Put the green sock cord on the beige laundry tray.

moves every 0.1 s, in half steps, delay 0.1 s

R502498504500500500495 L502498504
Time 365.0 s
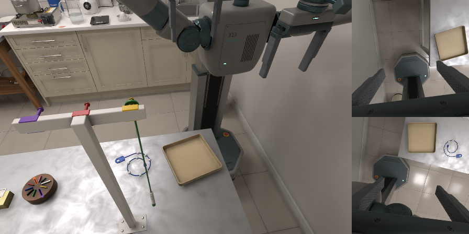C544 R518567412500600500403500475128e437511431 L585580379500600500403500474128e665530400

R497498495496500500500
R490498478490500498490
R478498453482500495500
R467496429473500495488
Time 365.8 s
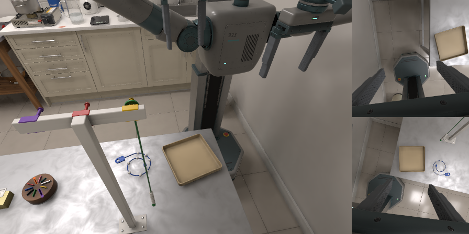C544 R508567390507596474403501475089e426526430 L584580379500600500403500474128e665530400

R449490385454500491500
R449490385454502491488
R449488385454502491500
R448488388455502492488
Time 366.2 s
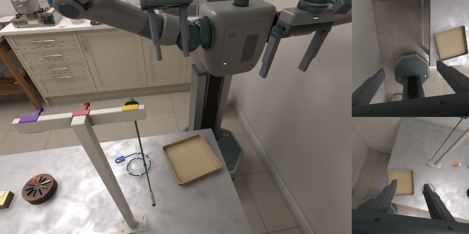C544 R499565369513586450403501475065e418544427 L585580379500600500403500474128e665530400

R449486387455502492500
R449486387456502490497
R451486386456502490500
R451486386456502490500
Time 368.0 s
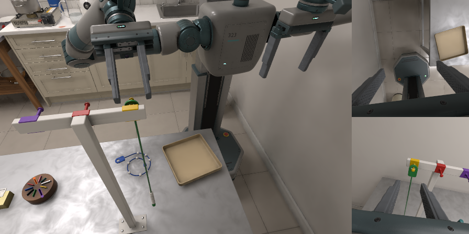C544 R483561324522542412403500476050e412583423 L585580379500600500403500474128e665530400

hold
hold
R502496495500500500497
R503496483500500500491
R505496469
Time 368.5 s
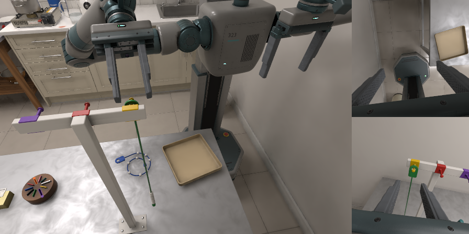C544 R483560324522542412403500476041e412581422 L585580379500600500403500474128e665530400

R507494459500500500497
R508496456
R508494461
R509496472
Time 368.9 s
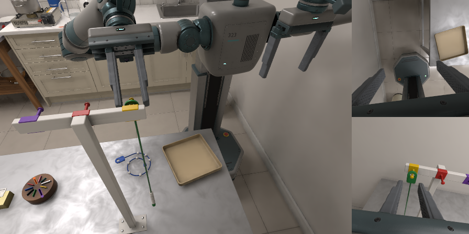C544 R484560317522543412403500476038e413575422 L585580379500600500403500474128e665530400

R507496481
R505498491
R503498496
hold
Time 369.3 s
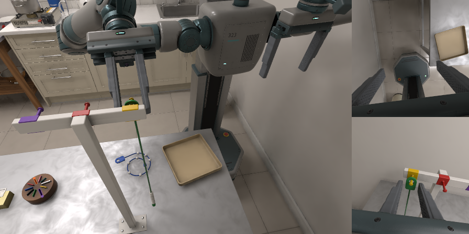C544 R485560312522543412403500476038e413569422 L585580379500600500403500474128e665529400

R502496504500500500462
hold
hold
hold
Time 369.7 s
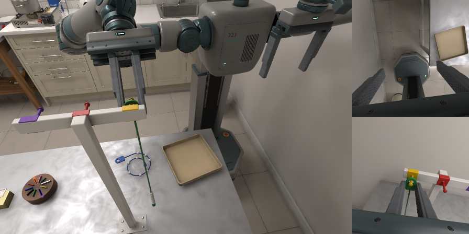C544 R485560312522543412403500476024e413569422 L585580379500600500403500474128e665529400

hold
hold
hold
R504494503
R504492505
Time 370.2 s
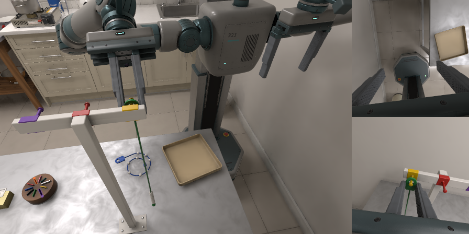C544 R485560312522543412403500476024e413569422 L585580379500600500403500474128e665529400

R502492508
R500494513
R499496521
R497496528
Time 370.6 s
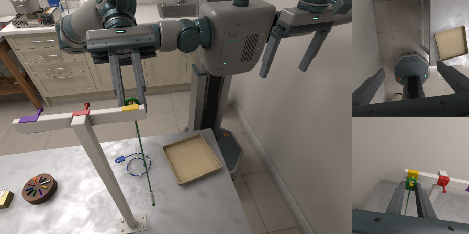C544 R485559313522543412403500476024e413569422 L585580379500600500403500474128e665529400

R495496536
R495498542
R500498551507502501500
R510498559517500503500
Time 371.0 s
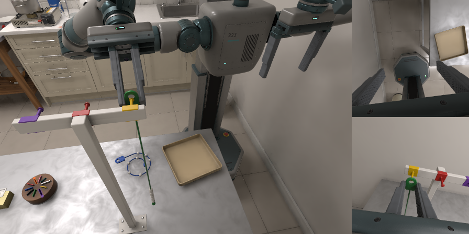C544 R484559319522542412403500476024e412576422 L585580379500600500403500474128e665530400

R521498568528500507500
R528498575537500509500e510410502
R535498581542500509500
R542500584544500510500
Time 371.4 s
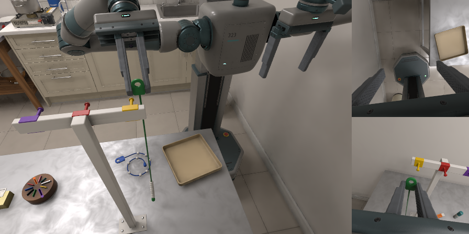C544 R486559329520555419403500477024e413568423 L585580379500600500403500474128e666530400

R547500586544500510500
R549500585544500510500
R551500580544500510500
R549500572544500508500
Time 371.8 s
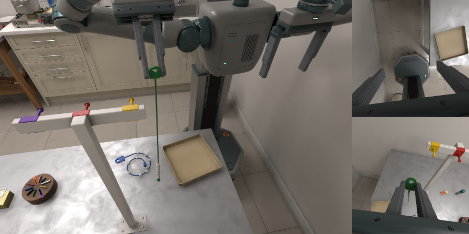C544 R494560346514578439403500477024e419542424 L585580379500600500403500474128e665529400

R547500562542498509500
R544500552542498509500
R538502544544500510500
R535500537542500509500
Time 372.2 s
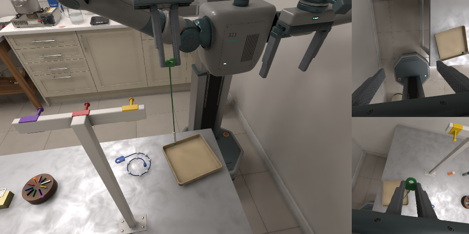C544 R502560356509592461403500476024e429525423 L585580379500600500403500474128e665529400

R527500529536500507500
R523500525527500505500
hold
R505498511505500502500
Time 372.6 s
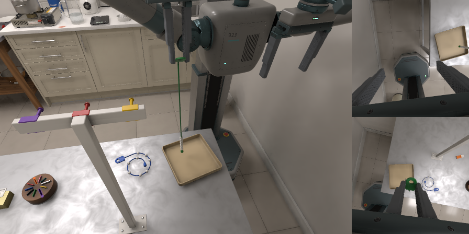C544 R506561361504598481403500477024e436517420 L585580379500600500403500474128e665529400

hold
hold
hold
hold
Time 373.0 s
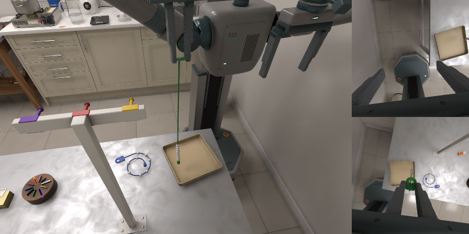C544 R506561362504598483403500477024e436517419 L584580379500600500403500474128e665529400

hold
hold
hold
hold
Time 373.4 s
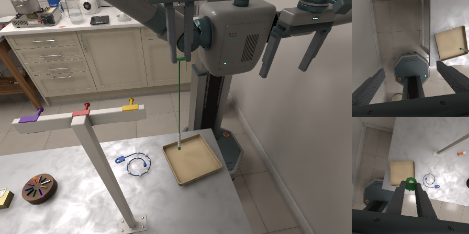C544 R506561362504598483403500477024e436517419 L585580379500600500403500474128e665529400

hold
hold
hold
hold
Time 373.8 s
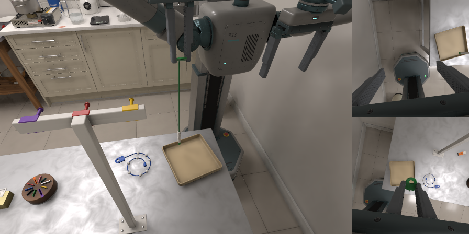C544 R506561362504598483403500477024e436517419 L585580379500600500403500474128e665529400

hold
hold
hold
hold
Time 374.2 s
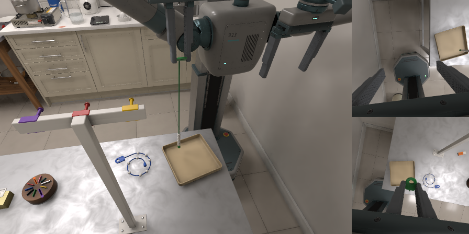C544 R506561362504598483403500477024e436517419 L585580379500600500403500474128e665529400

hold
hold
hold
hold
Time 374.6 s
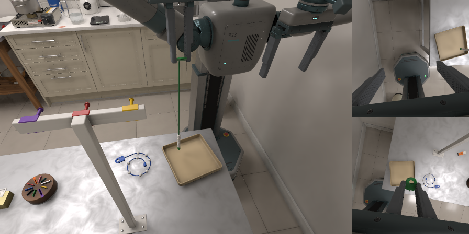C544 R506561362504598483403500477024e436517419 L585580379500600500403500474128e665529400

hold
hold
R503512501502500499500
R501528502
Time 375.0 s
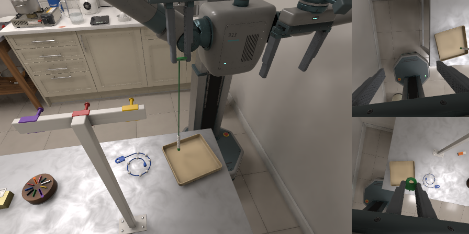C544 R506561362504598483403500477024e436517419 L585580379500600500403500474128e665529400

R500546509503500501500
R503556521503500501500e483530488
R511562539
R525566553503500501500
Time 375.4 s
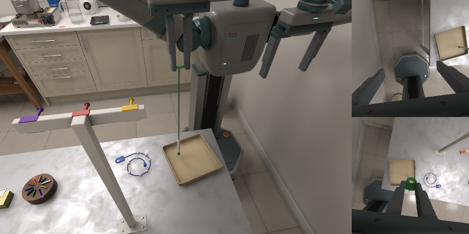C544 R507569363503599484403500477024e434522418 L585580379500600500403500474128e665530400

R545574558504500500500
R563582555
R579588536506498499500
R586590515506498499500
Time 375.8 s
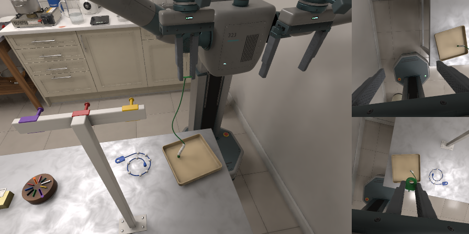C544 R513581372503599486403499477024e434521417 L584580379500600500403500474128e665529400

R585588489506500499500
R579588465504500500500
R565588445504500498500
R547590430504500498500
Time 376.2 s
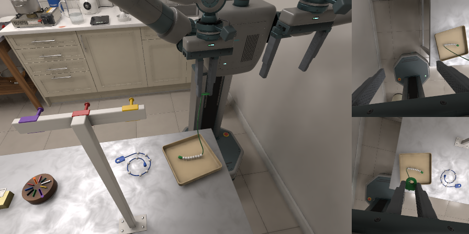C544 R529600370501599490403499477024e451514402 L585580379500600500403500474128e665529400

R520590420504500498500
R496590416
R470588421502500499500
R448588431503500501500
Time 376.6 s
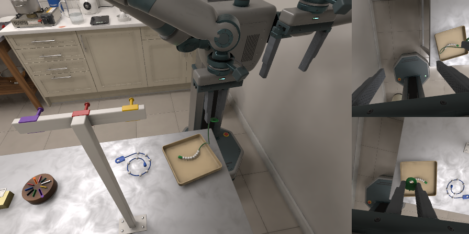C544 R532616356502600493403500476024e456521389 L585580379500600500403500474128e665529400

R432590453
R418590476503500501500
R417590506503500501500e439572506
R423590534503500501500e438570514
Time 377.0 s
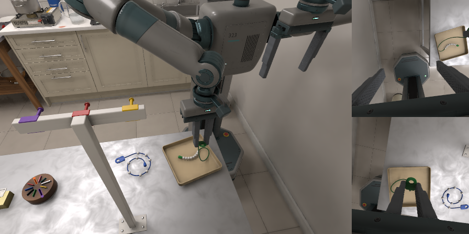C544 R520632348502600496403501476024e447533388 L585580379500600500403500474128e665529400

R442590560504500503500e450560512
R467590575504500503500e470550501
R500588581504500503500e502538477
R531588576505500502500e532528450
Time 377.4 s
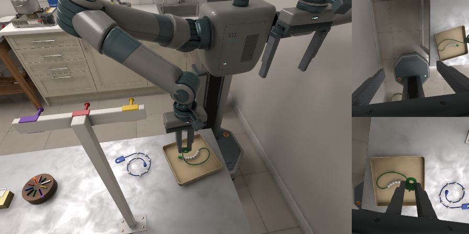C544 R510647356501600498403501476024e441541389 L584580379500600500403500474128e665529400

R554584554e566524425
R565578527e577526415
R563566502
R550554483
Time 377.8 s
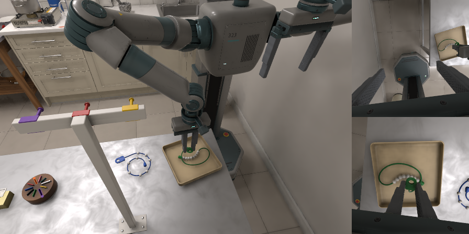C544 R519664367499600500403499476024e454546375 L585580379500600500403500474128e665529400

R531540477
R518526478
R507512488
hold
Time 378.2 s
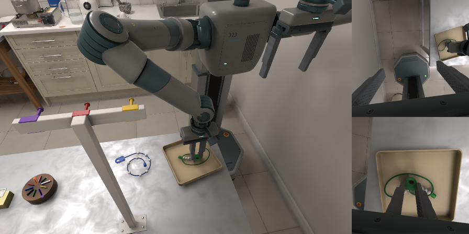C544 R524670363500600500403500476024e459548370 L585580379500600500403500474128e665529399

R500510500
hold
hold
hold
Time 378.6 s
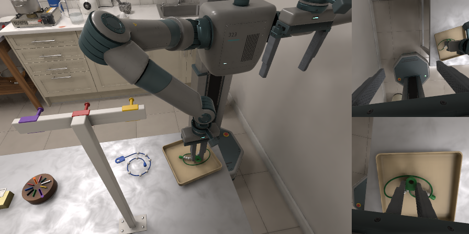C544 R524671363500600500403500476024e460548369 L585580379500600500403500474128e665529399

hold
hold
hold
hold
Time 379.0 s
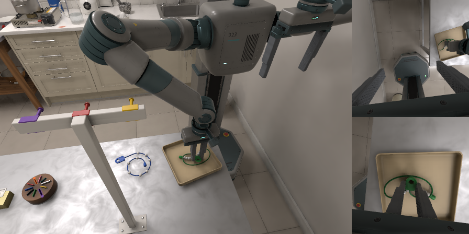C544 R524671363500600500403500476024e460549369 L585580379500600500403500474128e665529399

hold
hold
hold
hold
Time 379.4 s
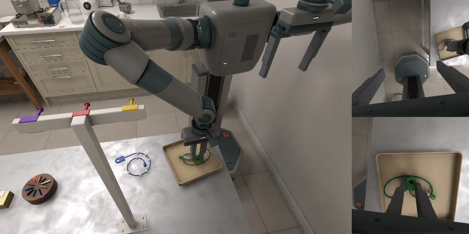C544 R524671363500600500403500476024e460548369 L585580379500600500403500474128e665529399

hold
hold
hold
hold
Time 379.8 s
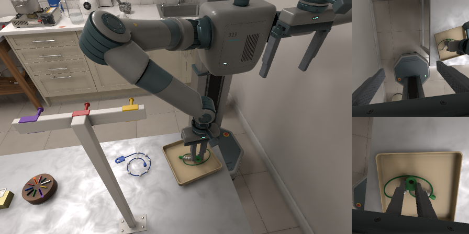C544 R524671363500600500403500476024e460548369 L585580379500600500403500474128e665529399

hold
hold
hold
hold
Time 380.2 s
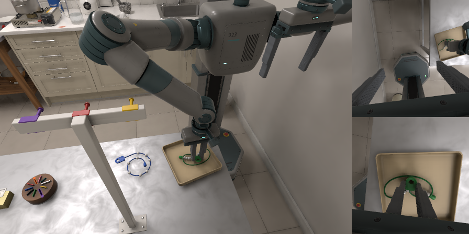C544 R525671363500600500403500476024e460549369 L585580379500600500403500474128e665529399

hold
hold
hold
hold
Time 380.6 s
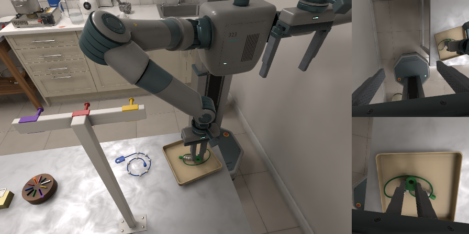C544 R525671363500600500403500476024e460549369 L585580379500600500403500474128e665529399

hold
hold
hold
hold
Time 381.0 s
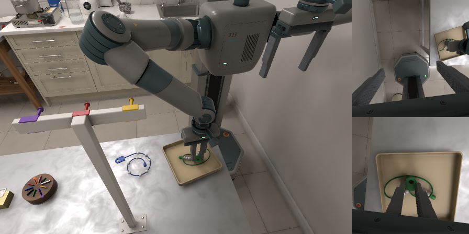C544 R525671363500600500403500476024e460549369 L585580379500600500403500474128e665529399

hold
hold
hold
hold
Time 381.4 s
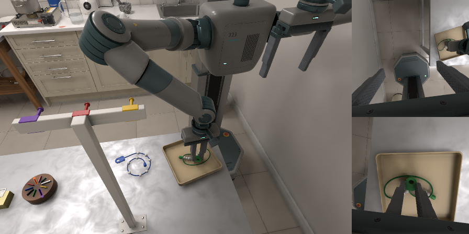C544 R525671363500600500403500476024e460549369 L585580379500600500403500474128e665529399

hold
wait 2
R500504500
R500500500499500498512
hold
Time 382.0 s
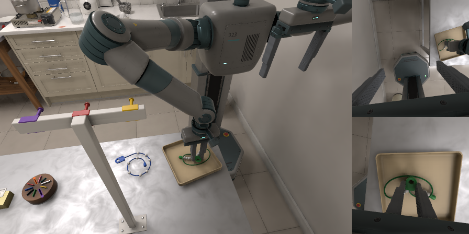C544 R525671362500600500403500476024e460548369 L585580379500600500403500474128e665529399

R498500501
hold
R501496502
R501480502
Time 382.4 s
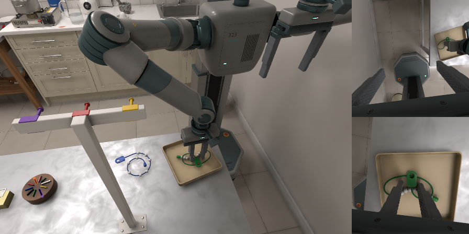C544 R524671362500600500403500476036e459548370 L585580379500600500403500474128e665529400

R502458504500500500540
R502426504500500500540
R502400504500500500540
R501386502500500500540e474444548
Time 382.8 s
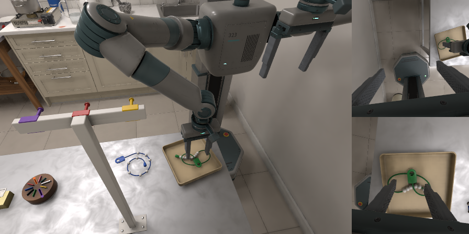C544 R524662362500600500403500476076e458544372 L585580379500600500403500474128e665529400

R502388504500500500540e475450547
R502408504500500500521e485462538
R502434504e492472526
R501462502e499486512
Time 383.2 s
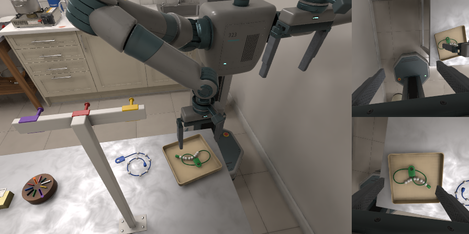C544 R524643362501600500403501477128e452534382 L585580379500600500403500474128e665529400

R501482502e502494504
Re504500498
hold
hold
